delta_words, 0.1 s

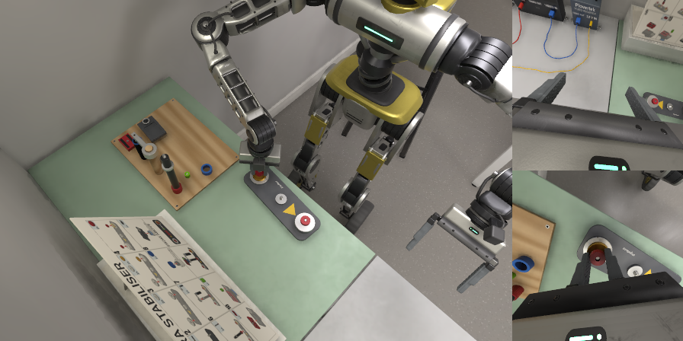R 16 965 536, 0 100 0, 100 0 -9, 26. L 376 758 201, -49 72 -49, -70 2 72, 110. Base. Camera 1004, 1 87 49, 100 -1 0

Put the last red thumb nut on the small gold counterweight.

R down 1 cw 6 close 9 L right 0 B500500500
